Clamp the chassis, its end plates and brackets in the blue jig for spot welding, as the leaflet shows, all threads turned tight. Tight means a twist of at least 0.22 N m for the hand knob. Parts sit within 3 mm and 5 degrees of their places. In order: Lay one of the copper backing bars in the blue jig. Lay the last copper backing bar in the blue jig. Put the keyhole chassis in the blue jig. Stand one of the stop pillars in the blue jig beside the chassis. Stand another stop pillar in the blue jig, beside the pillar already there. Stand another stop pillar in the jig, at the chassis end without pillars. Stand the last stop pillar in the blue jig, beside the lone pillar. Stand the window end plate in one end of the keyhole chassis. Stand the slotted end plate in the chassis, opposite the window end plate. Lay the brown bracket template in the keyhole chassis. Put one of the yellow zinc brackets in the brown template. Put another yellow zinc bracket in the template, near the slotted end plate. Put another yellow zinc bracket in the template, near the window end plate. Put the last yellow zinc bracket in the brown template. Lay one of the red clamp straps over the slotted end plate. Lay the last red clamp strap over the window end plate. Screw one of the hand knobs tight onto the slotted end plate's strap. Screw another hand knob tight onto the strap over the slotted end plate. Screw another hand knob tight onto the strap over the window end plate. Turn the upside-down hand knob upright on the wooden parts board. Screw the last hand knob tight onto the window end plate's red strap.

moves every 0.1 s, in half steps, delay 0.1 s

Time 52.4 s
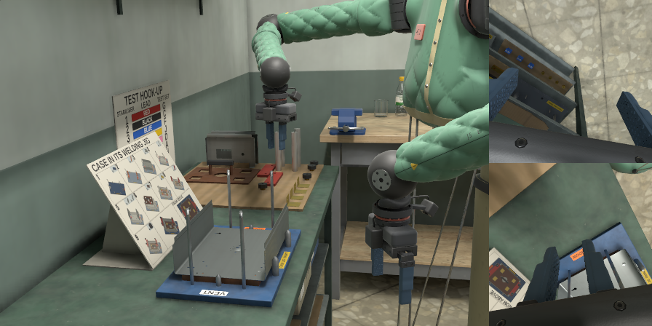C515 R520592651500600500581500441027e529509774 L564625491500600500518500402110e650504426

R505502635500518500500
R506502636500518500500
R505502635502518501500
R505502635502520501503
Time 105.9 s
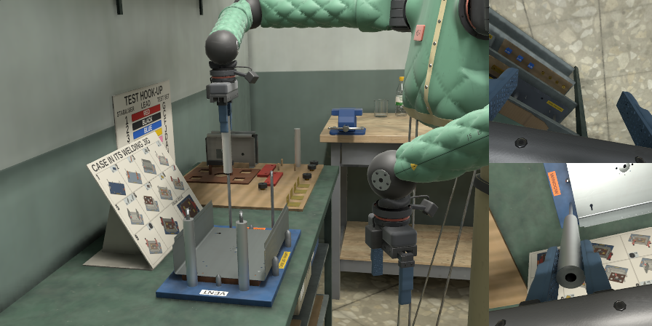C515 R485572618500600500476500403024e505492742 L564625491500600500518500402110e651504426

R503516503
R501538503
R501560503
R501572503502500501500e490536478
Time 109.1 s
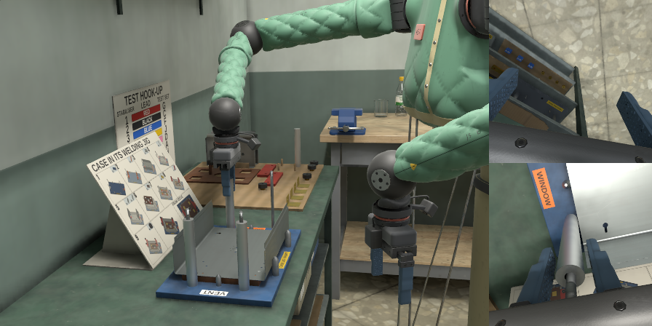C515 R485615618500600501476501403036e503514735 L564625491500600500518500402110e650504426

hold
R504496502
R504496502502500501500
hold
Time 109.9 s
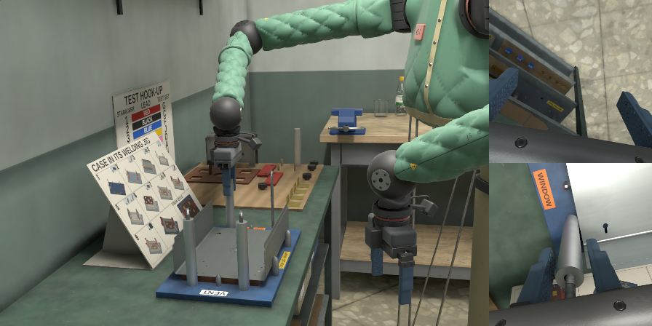C515 R485614618500600501476501403036e503514735 L564625491500600500518500402110e650504426

R502424505
R503404508e499452508
R508404523e506452522
R515428546e517464542
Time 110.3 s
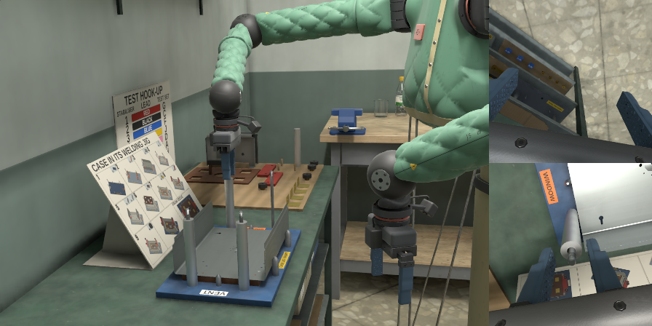C515 R485600619500600501476501403036e504506738 L564625491500600500518500402110e650504426

R526458581e533480569
R533482610e550492591
R539500626499502497500e562496603
R542502629 Le489504500
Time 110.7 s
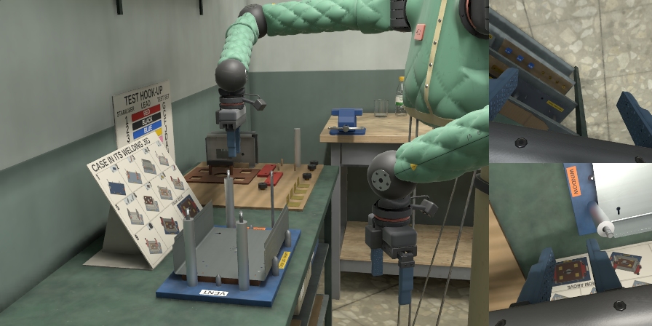C515 R490591633500600501476501403036e512501753 L564625491500600500518500402110e650504426

R543502628
R541500627
R541504627
R541502627500502500503
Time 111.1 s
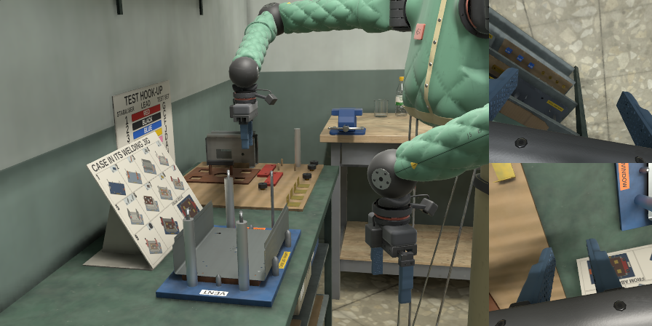C515 R499591659500600500476501403036e530500776 L564624491500600500518500402110e651504426

R541502627
R540502629e615494582
R540502629
R540500624
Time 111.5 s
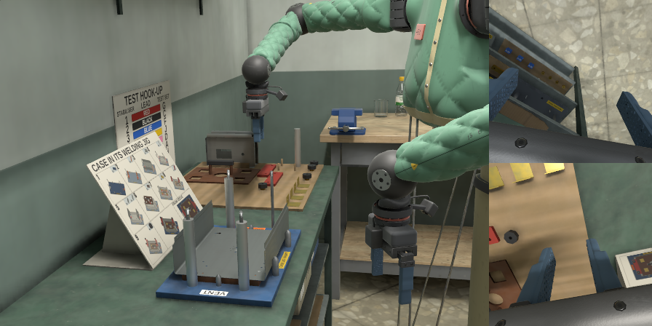C515 R508592686500600500475500403036e556500797 L564625491500600500518500402110e650504426

R540502629
R541502627
R541502627500502500500
R541500627
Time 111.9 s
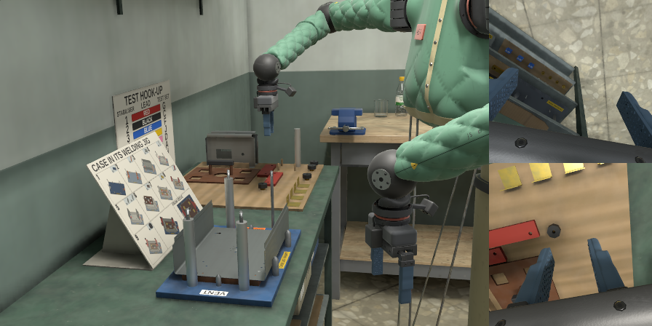C515 R517593712500600500475500403039e587500810 L564624492500600500518500402110e650504426

R540500624e633500525
R541502627e632504518
R541502627502502501500e626500511
R543502628502502501503e618496503
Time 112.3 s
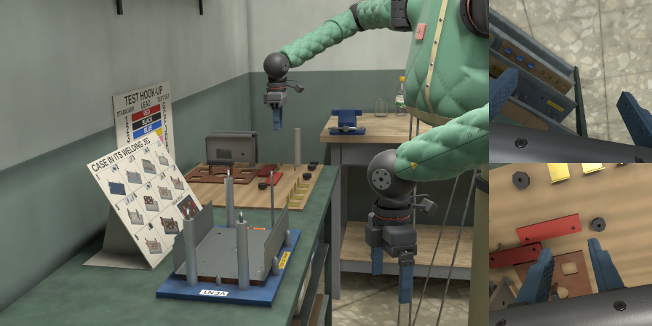C515 R526593738500600500474500403039e618500816 L564624492500600500518500402110e650504426

R540500624e607498499 Le491500500
R541500627e605498493
R541500622e589492491
R541502627500502500500e584494488 Le494500499
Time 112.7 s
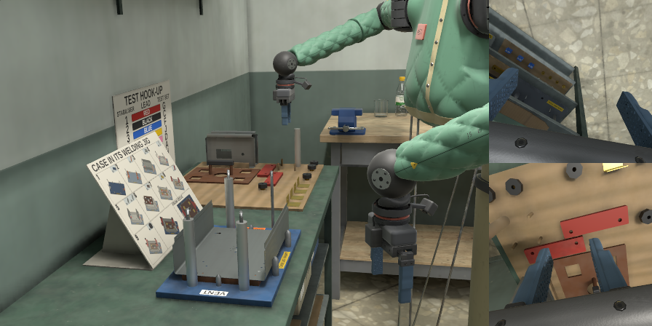C515 R535594764500600500474500404042e644500815 L564624492500600500518500402110e650504426

R538500623e575498487
R540502620e560494487
R532512597e539496491
R524522569e519498495
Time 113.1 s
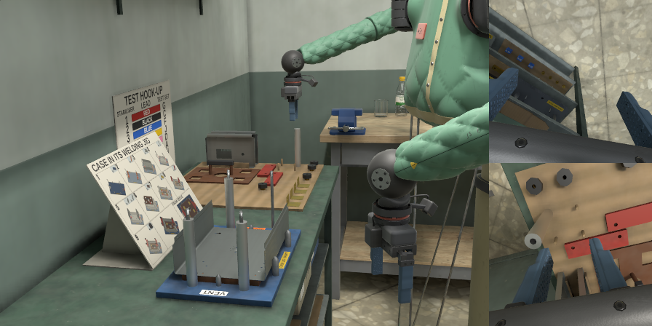C515 R544595790500600499473499404042e661498811 L564624492500600500518500402110e649504426

R514532539e498504499
R507536514
R502520501
R503506499
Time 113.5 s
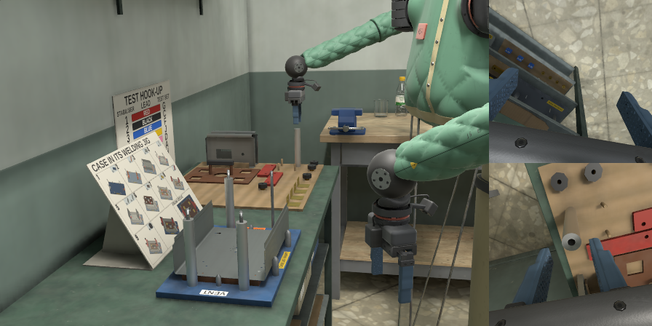C515 R547601800500600500473500404042e663498811 L564624492500600500518500402110e649504426

hold
hold
hold
hold
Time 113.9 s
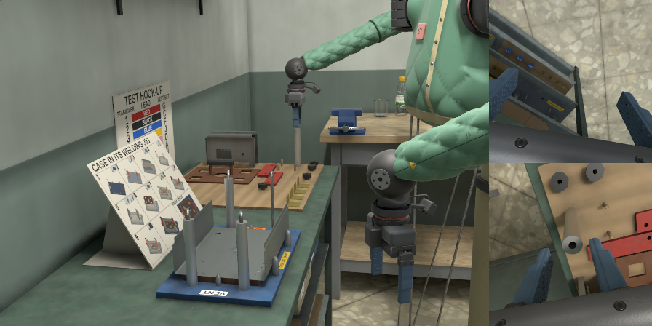C515 R547603800500600500473500404042e663498811 L564624492500600500518500402110e649504426

R502498496
R500498496
hold
hold
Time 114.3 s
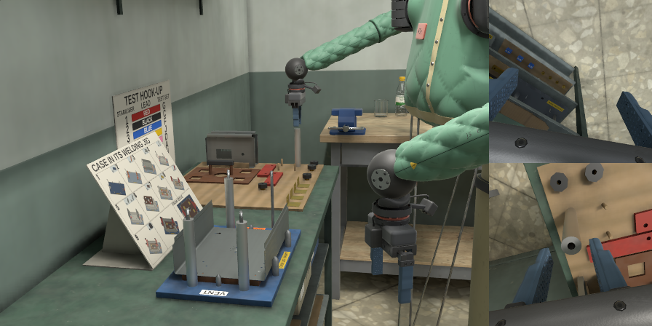C515 R547603799500600500473500404042e662498811 L564624492500600500518500402110e649504426

hold
R503508497
R503518497
R503522499
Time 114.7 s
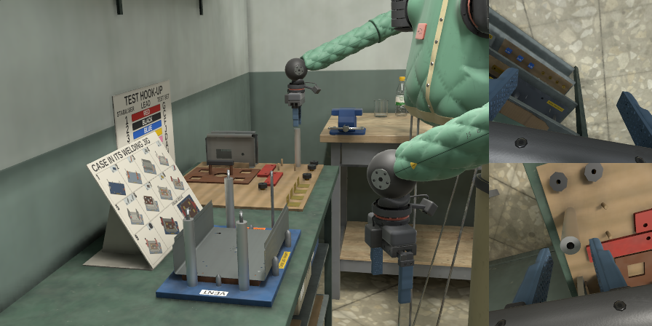C515 R547603799500600500473500404042e662498811 L564624492500600500518500402110e649504426

R500524500
R500534500e479512504
R503542499
R503538499
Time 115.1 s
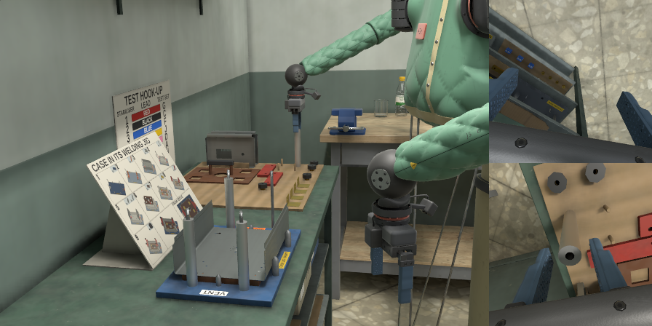C515 R547610799500600500473500404042e659499812 L564624492500600500518500402110e649504426

R503528499
R503514499
hold
hold
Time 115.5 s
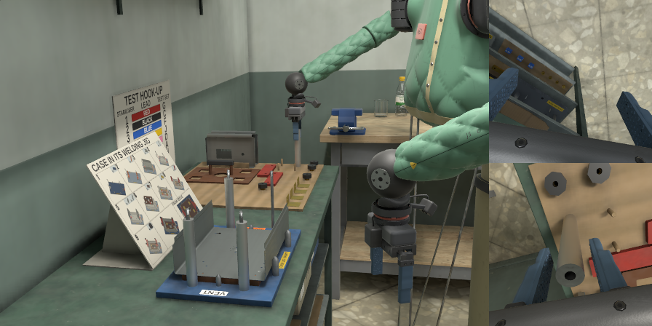C515 R547617799500600500473500404042e656500813 L564624492500600500518500402110e649504426

R503496499500500500460
R503496499500500500460
R501496498500500500462
hold
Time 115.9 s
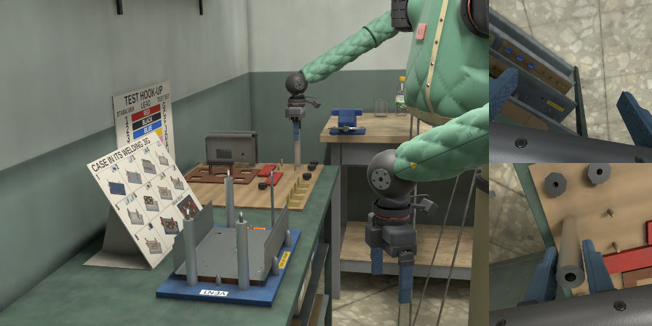C515 R547617799500600500473500404024e656499813 L564624492500600500518500402110e649504426

hold
hold
hold
hold
R503476499
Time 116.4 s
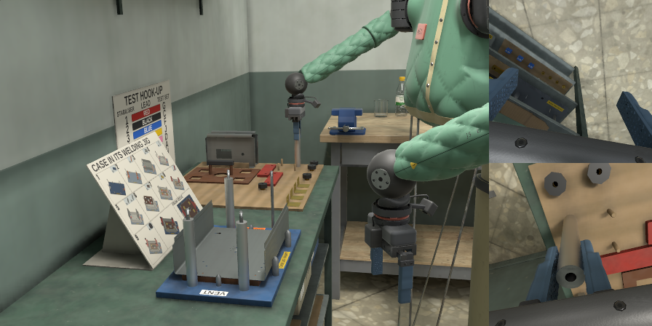C515 R547617799500600500473500404024e656499813 L564624492500600500518500402110e649504426

R503452499e521498496
R502430490e527500494
R498418475e524498495
R486428442e497494501
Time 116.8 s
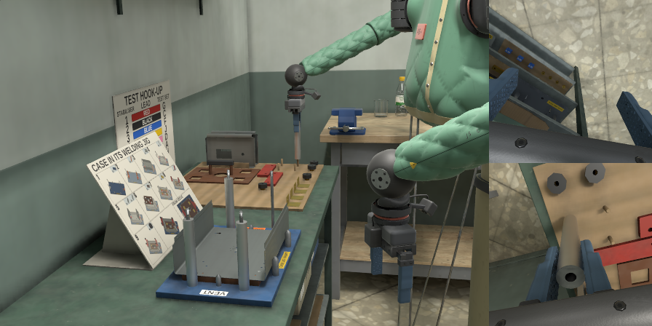C515 R546606798500600500473500404024e660499812 L564624492500600500518500402110e649504426

R476448409e471502507
R469462386e445504511
R470468378e436506512
R471466372e425506511
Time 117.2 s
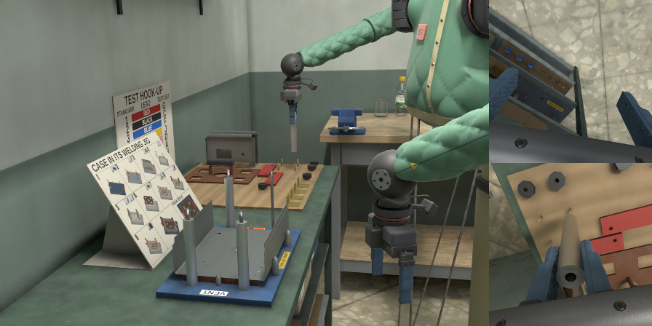C515 R541596779500600500473500404024e656499813 L564625492500600500518500402110e649505426

R472466373e415502511
R474468375e408502510
R474466373500498500500e395506507
R474466373e385508503
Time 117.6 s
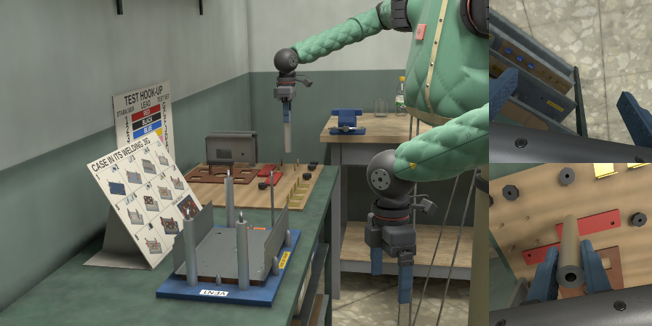C515 R534590753500600500473500404024e640500815 L564624492500600500518500402110e649504426

R474468373
R475468371
R478468370
R480466371497498501500
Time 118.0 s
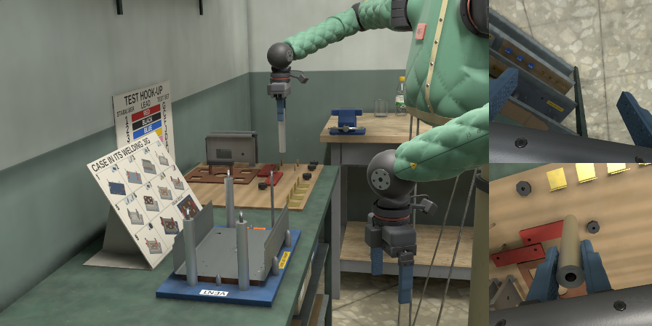C515 R527584727500600501473501404024e615500816 L564625492500600500518500402110e649504426

R483466373
R484466375
R486466372e339488443
R488468373e342482432
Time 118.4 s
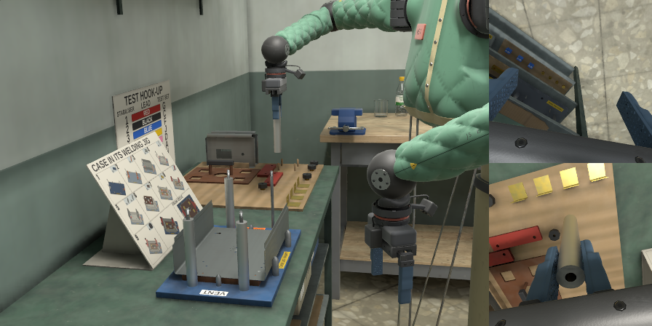C515 R522578700500600500474500403024e586499810 L564624492500600500518500402110e650504426

R488466373500498500500e344482422
R490468373e350482409
R490466372e356482400
R492466372e365480394 Le489502500
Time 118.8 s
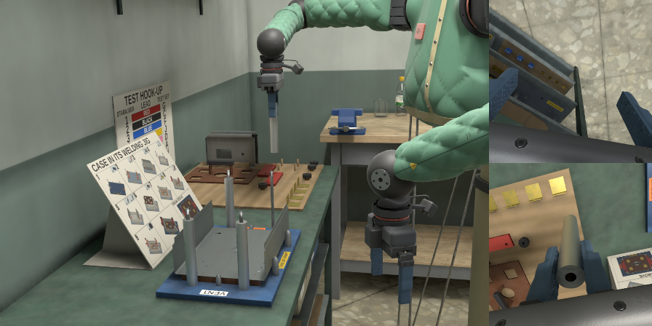C515 R518571673500600500475501403024e554495795 L564625491500600500518500402110e650504426

R494466373e375482387
R497466372e382480379
R498470375498498499500e394482373
R497468377e405482372
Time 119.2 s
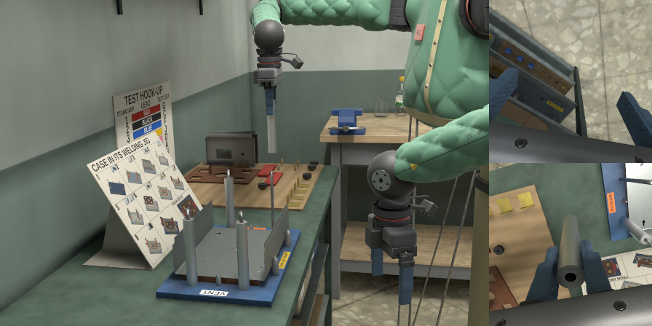C515 R516565646500600501475501403024e527491773 L564625491500600500518500402110e650504426

R495466376e414482367
R498472384e428486375
R500474395
R500498424
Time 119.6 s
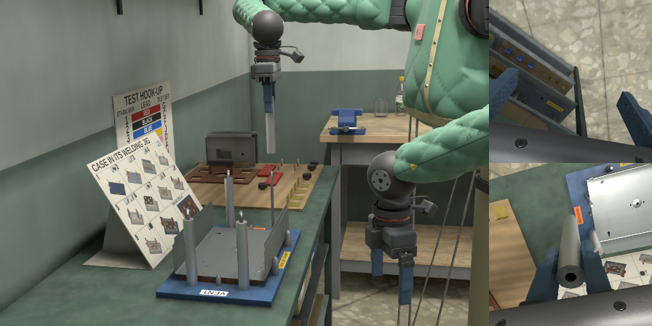C515 R514560620501600500476500403024e509486747 L564625491500600500518500402110e650504426

R500524454
R501540483
R500538500
R502522505
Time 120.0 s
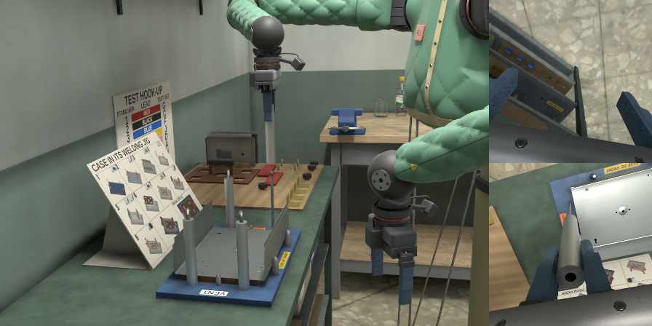C515 R514565610501600500476500403024e502489735 L564625491500600500518500402110e650504426

R503508503
hold
hold
hold
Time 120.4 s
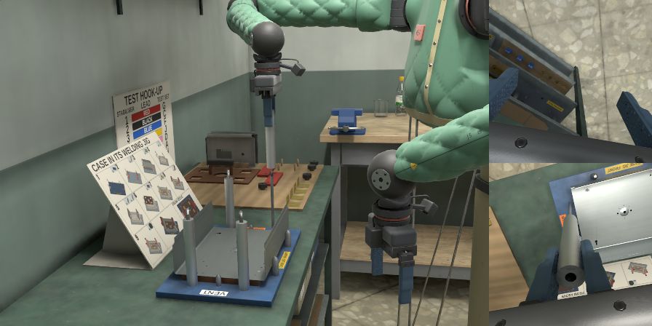C515 R514567611501600500476500403024e502491735 L564625491500600500518500402110e651504426

hold
R501496507
R502496510
hold
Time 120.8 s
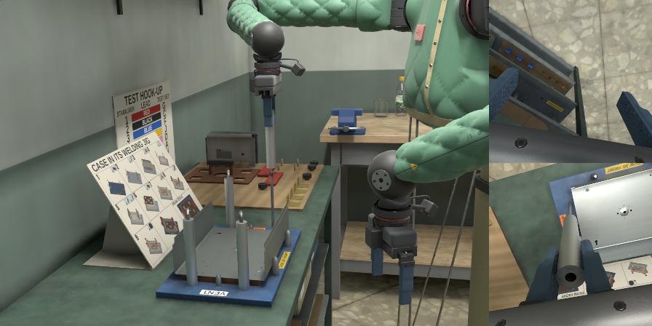C515 R514567611501600500476500403024e502491735 L564625491500600500518500402110e650504426

hold
hold
R501498503
R501502503
R501506503
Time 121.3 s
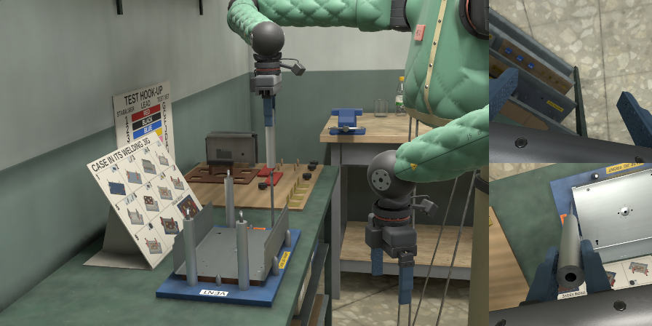C515 R514567611501600500476500403024e502491736 L564625491500600500518500402110e650504426

R501508503
R503508503
R503508503
R503506503e497504488
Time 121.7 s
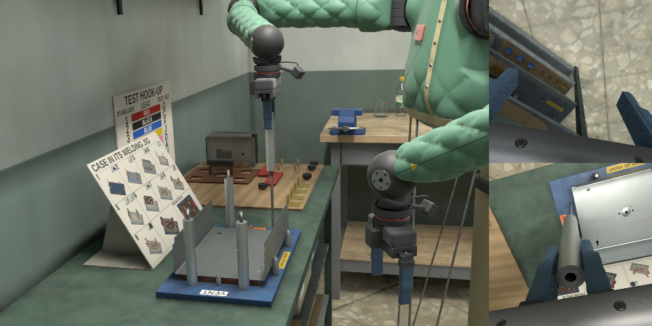C515 R514569611501600500476500403024e502492736 L564625491500600500518500402110e650504426

R501506503e497502488
R501506503
hold
hold
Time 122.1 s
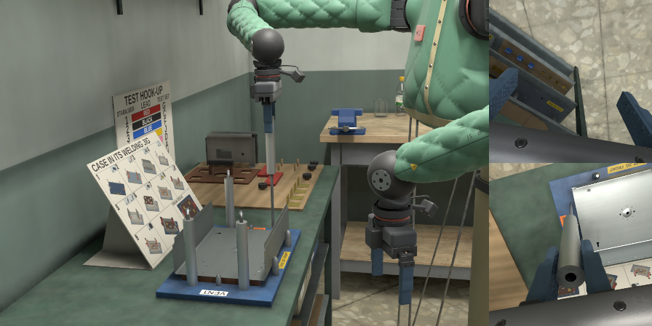C515 R514572611501600500476500403024e502493735 L564625491500600500518500402110e651505426

hold
R503500503
R503516503
R503536503
